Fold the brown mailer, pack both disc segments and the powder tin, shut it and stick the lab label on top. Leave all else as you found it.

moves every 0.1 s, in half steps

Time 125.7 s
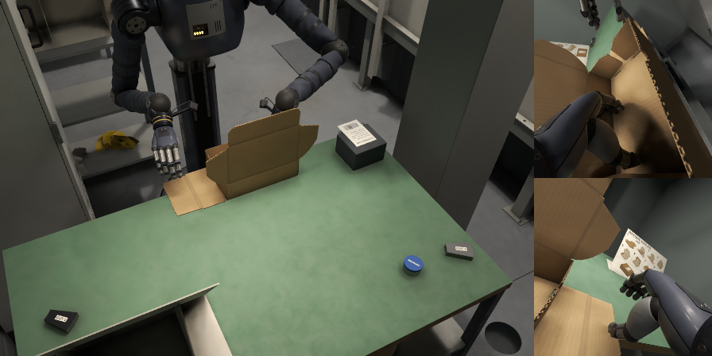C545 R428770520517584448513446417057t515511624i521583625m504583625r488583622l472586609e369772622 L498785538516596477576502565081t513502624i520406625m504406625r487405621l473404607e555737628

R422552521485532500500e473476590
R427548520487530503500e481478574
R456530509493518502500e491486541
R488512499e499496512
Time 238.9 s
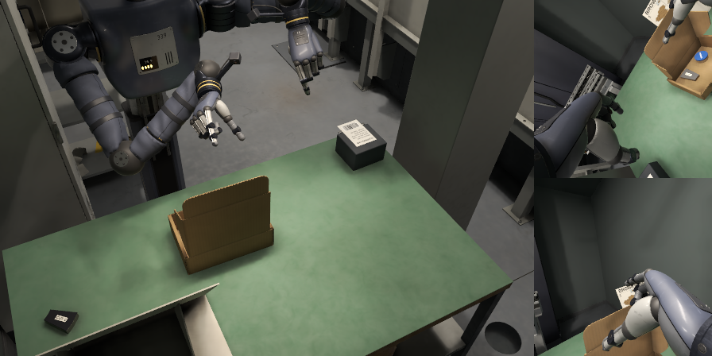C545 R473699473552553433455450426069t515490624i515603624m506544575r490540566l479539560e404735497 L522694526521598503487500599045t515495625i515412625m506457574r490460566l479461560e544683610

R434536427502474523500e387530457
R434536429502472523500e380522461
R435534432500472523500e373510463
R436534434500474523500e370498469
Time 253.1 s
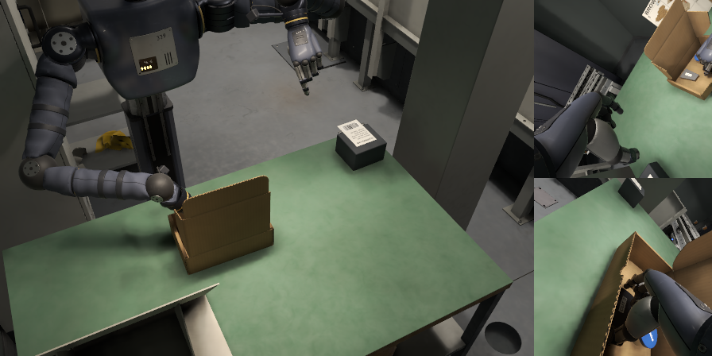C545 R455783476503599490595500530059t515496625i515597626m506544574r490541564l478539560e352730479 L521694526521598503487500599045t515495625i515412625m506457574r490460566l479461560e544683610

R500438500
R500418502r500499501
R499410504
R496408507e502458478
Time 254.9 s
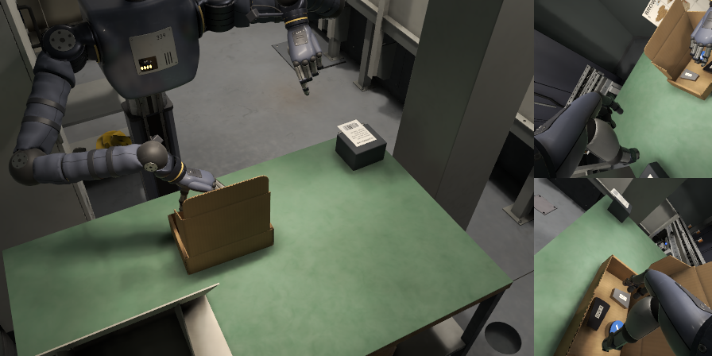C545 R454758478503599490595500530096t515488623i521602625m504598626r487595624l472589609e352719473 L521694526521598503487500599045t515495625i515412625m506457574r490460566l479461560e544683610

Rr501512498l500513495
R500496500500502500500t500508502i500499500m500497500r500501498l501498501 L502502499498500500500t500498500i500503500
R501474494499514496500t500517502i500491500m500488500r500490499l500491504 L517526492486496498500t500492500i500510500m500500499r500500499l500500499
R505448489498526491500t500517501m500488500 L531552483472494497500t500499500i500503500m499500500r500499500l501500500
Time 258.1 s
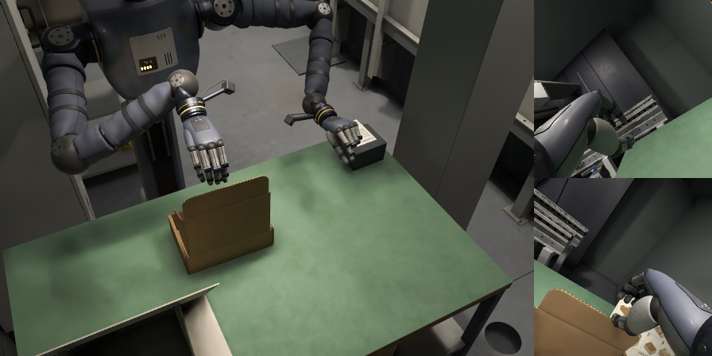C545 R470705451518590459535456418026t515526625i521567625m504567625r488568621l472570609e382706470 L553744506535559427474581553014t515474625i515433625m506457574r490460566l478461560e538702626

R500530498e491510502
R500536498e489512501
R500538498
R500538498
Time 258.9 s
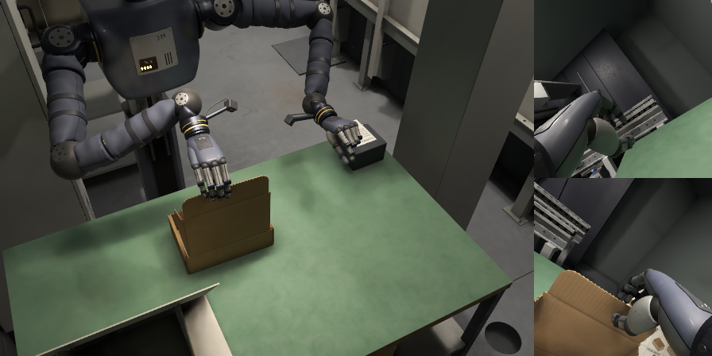C545 R471717451517590459535456418026t515526625i521567625m504567625r488568621l472570609e380712471 L553744506535559427474581553014t515474625i515433625m506457574r490460566l478461560e538702626

Rt500505500i500497500m500496500r500496500l500495500
Rt500506500i500496500r500495500
Rt500506500i500496500m500496500r500495500l500494500
Rt500505500i500496500m500495500r500495500l500494500
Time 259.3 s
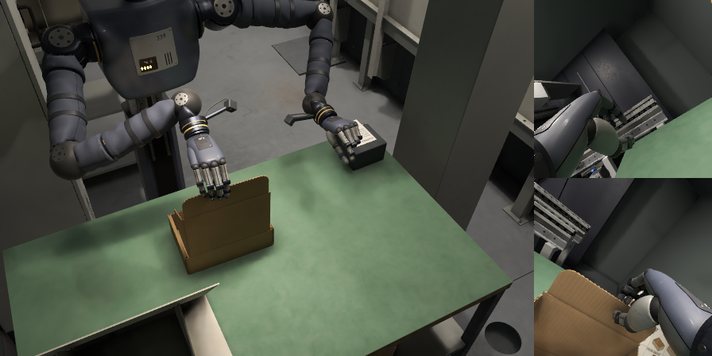C545 R471717451517590460535456418017t515532625i521563625m504563625r488563622l472564609e379712471 L553744506535559427474581553014t515474625i515433625m506457574r490460566l478461560e538702626

Rt500505500i500496500r500495500l500494500
Rt500505500i500496500m500495500r500495500l501494500
Rt500505500i500496500m500495500r500495500l501494500
Rt500506499i500495500m500495500r500495500l500494500
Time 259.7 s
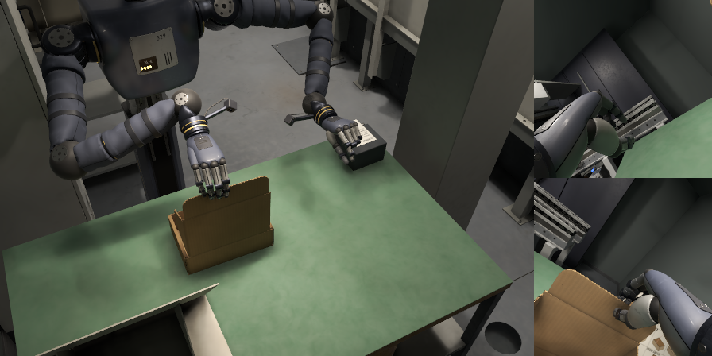C545 R471717451517590459535456418007t515536625i521558625m504557625r488557622l472557610e379712471 L553744506535559427474581553014t515474625i515433625m506457574r490460566l478461560e538702626

Rt500501499i500495500m500495500r500495500l500499500
Ri500495500m500495500r500497500
Ri500495500m500496500r500500499
Rt500506499i500499500m500500499r500498499l500498499
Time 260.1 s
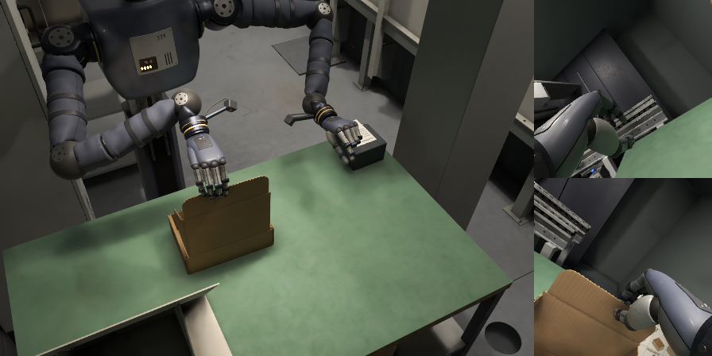C545 R471717451517590459536456418003t515535625i521553626m504553626r487554622l472557610e379712471 L553744506535559427474581553014t515474625i515433625m506457574r490460566l478461560e538702626

Rt501511497i500498498m500500499
Rt501517495i500495497m500498498r500499500
R499500504r501498499
R492502516m500496498r501497499l501499500
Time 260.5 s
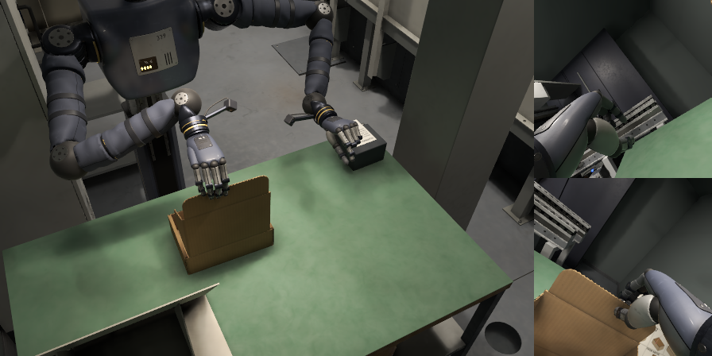C545 R471717451517590460536456418000t515538624i521553625m504553625r487555622l472556609e379712471 L553744506535559427474581553014t515474625i515433625m506457574r490460566l478461560e538702626

R486506530497500497500i499494498
R486512531487500495500
R489516526480500491500l501498499
R492520516474502487500e483516504
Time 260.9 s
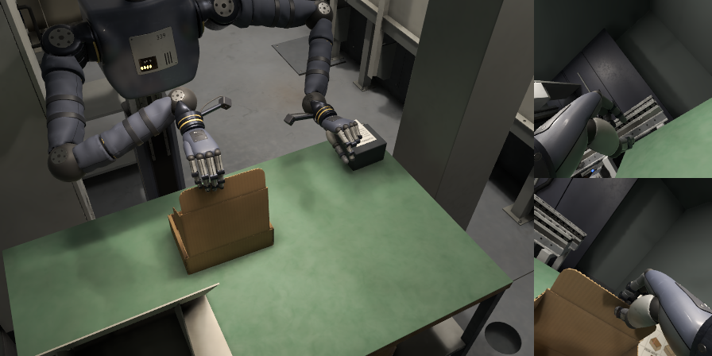C545 R468718457522583449533444424000t515539624i520553625m504553625r488555622l472557609e377715472 L553744506535559427475581553014t515474625i515433625m506457574r490460566l478461560e538701626

R495524511470502486500
R497528505470500486500
R497532503470500486500
R500538498470502486500
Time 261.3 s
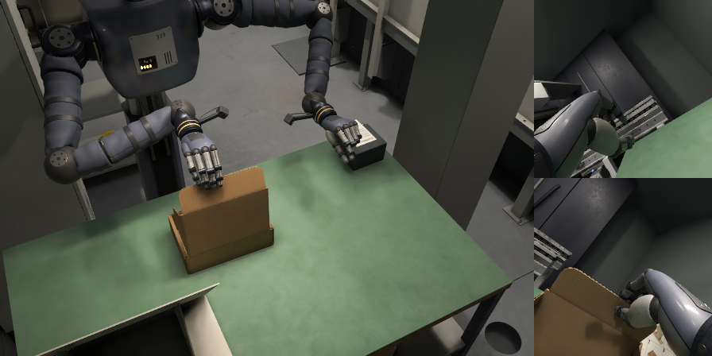C545 R467719459530565431526424440000t515540624i520554625m504554625r488556622l472560610e374719473 L553744506535559427475581553014t515474625i515433625m506457574r490460566l478461560e538701626

R502542490470502486500m501496498r500497499l500498499
R505544487472500487500e489520510
R506542485470500486500e494518509
R507540481469500486500e498520510
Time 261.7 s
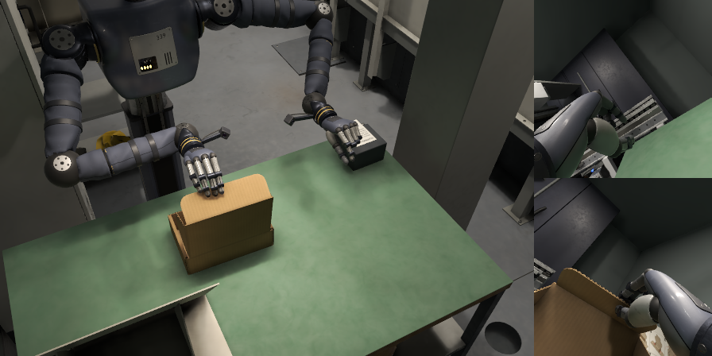C545 R468725457535544417518410460000t515541623i520554625m504555625r487555622l472558609e372723475 L553744506535559427474581553014t515474625i515433625m506457574r490460566l478461560e538702626

R507540479470500486500e503520511
R510540476472500487500
R510544476474500489500
R510546478479500493500
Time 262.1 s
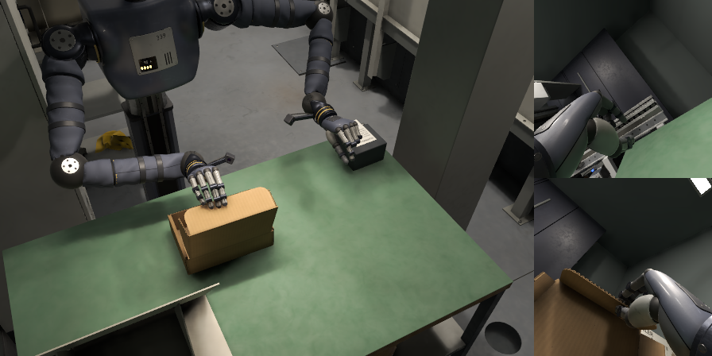C545 R470732453538522410509402480000t515541624i520554625m504555625r487555622l472558609e373727477 L553744506535559427474581553014t515474625i515433625m506457574r490460566l478461560e538702626

R507540481487500495500
R497520503495500497500
R487496528
R482482539e490496498
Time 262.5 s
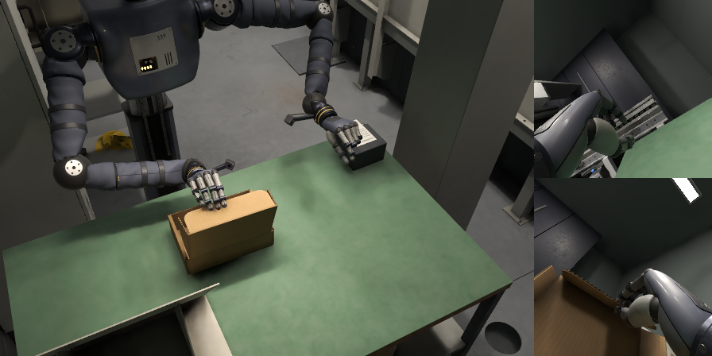C545 R469733455539517409507401484000t515540624i520554625m504554625r487554622l472558609e374729479 L553744506535559427475581553014t515474625i515433625m506457574r490460566l478461560e538702626

R482478537506500501500
R487476528515500506500
R491474520524500512500
R492472516528500513500
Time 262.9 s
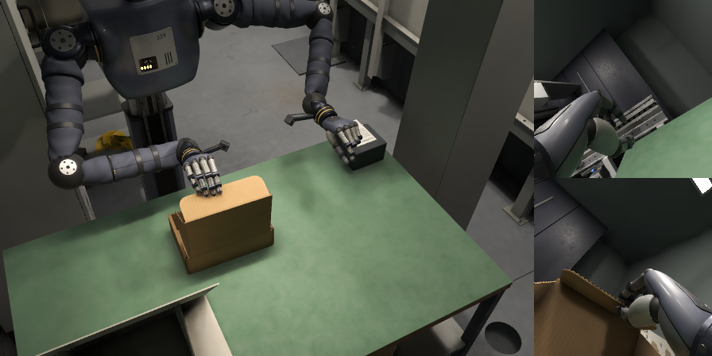C545 R466728462537531413513405471000t515540624i520554625m504554625r487554622l472558609e371728478 L553744506535559427474581553014t515474625i515433625m506457574r490460566l478461560e538701626

R492474516528500511500t501510496i500495498m500497499
R496484509517500506500t500503499i500498500m500499500r500499500e501490494
Rt500499500i500501500m500501500r500501500l500501500
R500500500t500498500i500502500m500502500r500502500l500502500
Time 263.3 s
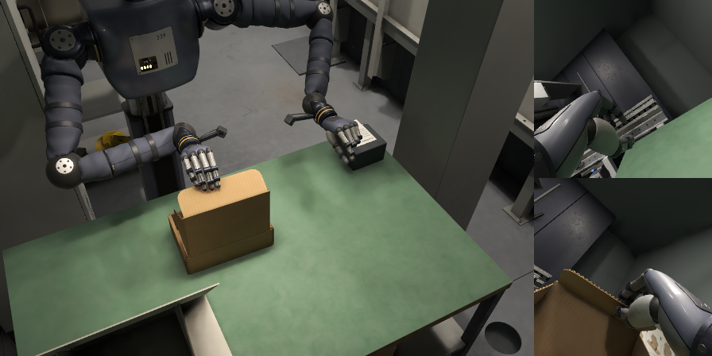C545 R465726464536542416517409462001t515539624i521555626m504555625r487555622l472558609e371726477 L553744506535559427474581553014t515474625i515433625m506457574r490460566l478461560e538701626

Rt500497500i500504500m500504500r500504500l500504500
Rt500496500i500505500m500505500r500505500l500505500
Rt500488500i500512500m500512500r500512500l499512500
Rt500489500r500509499l500509500
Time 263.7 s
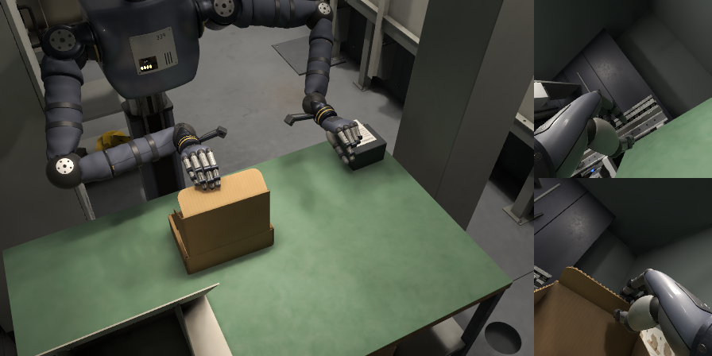C545 R465726464536541416516409462018t515531624i521563625m504564625r487564622l472567609e371726477 L553744506535559427474581553014t515474625i515433625m506457574r490460566l478461560e538701626

Rt500491500r500508500l500507500
hold
Rr500502500
hold
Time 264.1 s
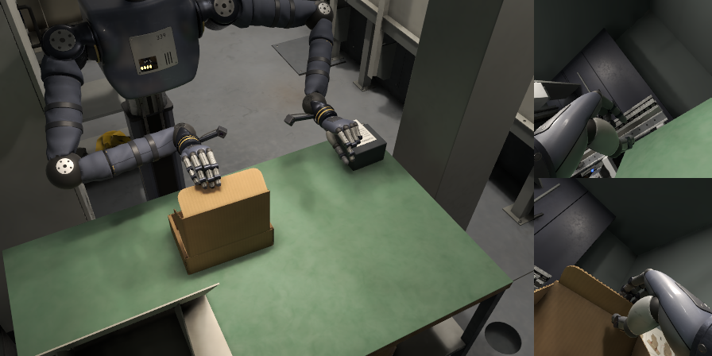C545 R465726464536541416516409462028t515525624i521568625m504568625r487569622l472571609e371726477 L553744506535559427474581553014t515474625i515433625m506457574r490460566l478461560e538701626

R497496505502500500500t500499500i500501500m500501500r500501500l500501500
R489474528509500504500
R482454545516498508500t500496500i500504500m500504500r500504500l500504500
R496458522524494512500t500494500i500506500m500506500r500506500l500506500
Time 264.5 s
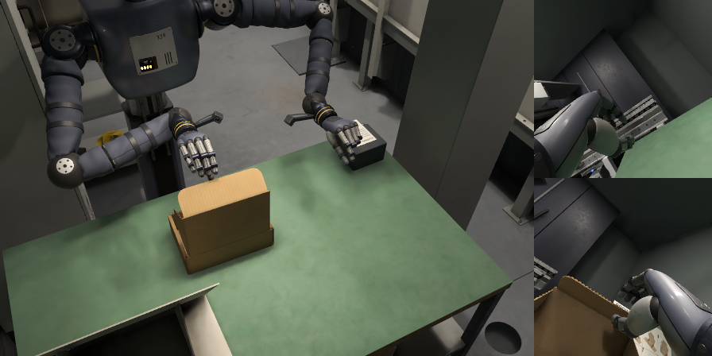C545 R463720470535551421521414454033t515523624i521571625m504571625r487572622l472574609e372726476 L553744506535559427475581553014t515474625i515433625m506457574r490460566l478461560e538701626

R516470486529492516500t500496500i500504500m500504500r500504500l500504500
R525476465531490516500t500492500i500508500m500508500r500508500l500508500
R529478460531490516500t500496500i500503500m500503500r500503500l500503500
R529478460529490516500t500489500i500511500m500510500r500510500l500510500
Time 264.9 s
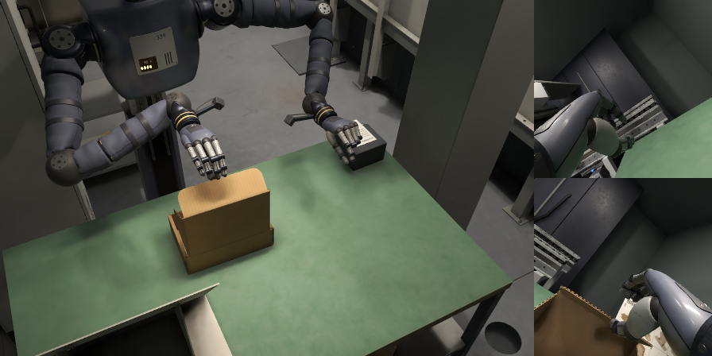C545 R469715463532572438535430437047t515516624i521578626m504578625r487578622l472581609e374720474 L553744505535559427474581553014t515474625i515433625m506457574r490460566l478461560e538701626

R528478462529488516500t500497500i500503500m500502500r500503500l500502500
R526478463529488516500t501490500i500510500m500510500r500510500l501506500
R525480465529490516500t501491500i500508500m500509500r500509500l500507499
R516488477518494509500
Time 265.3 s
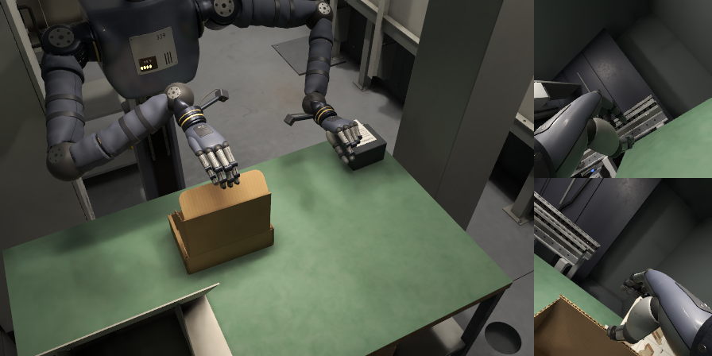C545 R474712456528585456546448428066t515507624i521587626m504587625r487588622l473589609e377713471 L553744506535559427475581553014t515474625i515433625m506457574r490460566l478461560e538701626

hold
hold
hold
R508510484509500506500t500496500i500504500m500504500r500503500l500503499
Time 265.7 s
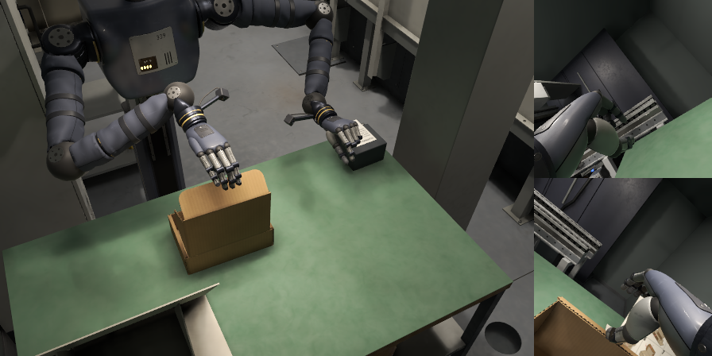C545 R474712455527587459548451427073t515503624i521590626m504591625r487591622l472593608e377713471 L553744506535559427475581553014t515474625i515433625m506457574r490460566l478461560e538701626

R516518469519500513500
R511520482518500511500t499495500i500505500m500504500r500504500l500504498
R499522506511500507500l500502499e502498499
R490522522t500498500
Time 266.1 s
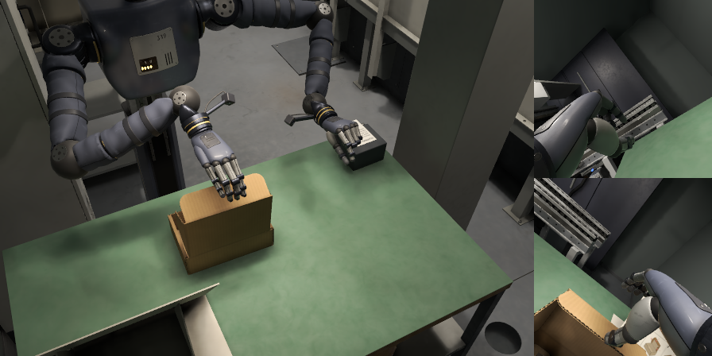C545 R476716454520593469551463422084t515496624i521596626m504595625r487596622l473595607e380711471 L553744506535559427474581553014t515474625i515433625m506457574r490460566l478461560e538702626

R484518529502500500500m500501500
R484518531502500500500
R486518530t500501501
R488518530501500502500
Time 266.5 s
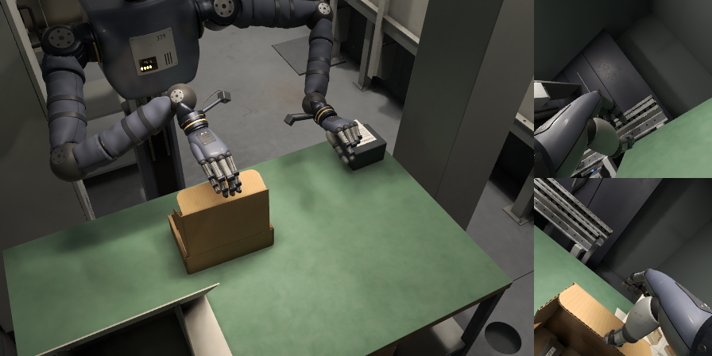C545 R473720461520593470551464422085t515497625i521596626m504596625r487596622l473595607e379714472 L553744506535559427474581553014t515474625i515433625m506457574r490460566l478461560e538702626

R488518530
R488520530502500500500
R486520530502500500500t500501500i500499500
R490526524503500503500t500506501i500497501m500498500
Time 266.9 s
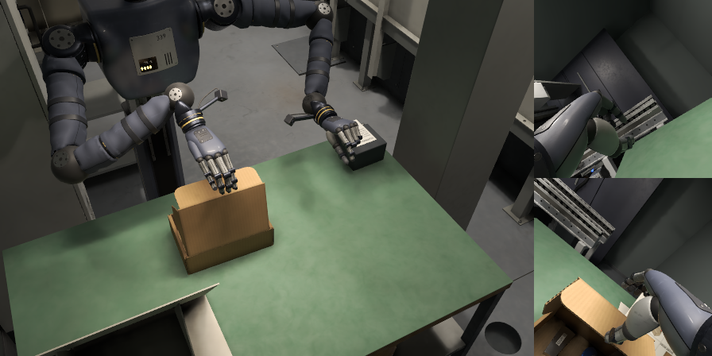C545 R470724467519594472552466421082t515499625i521596626m504596625r487596622l473595607e378718473 L553744506535559427475581553014t515474625i515433625m506457574r490460566l478461560e538702626

R491530518505500503500t501516501i500491501m500495500l500501500
R493532519507500504500t501527500i500485501m500491500e495510505
R494534517507500506500t502527498i500485500m500491500r500499500
R495534511507500506500t501485498i500507499m500503500
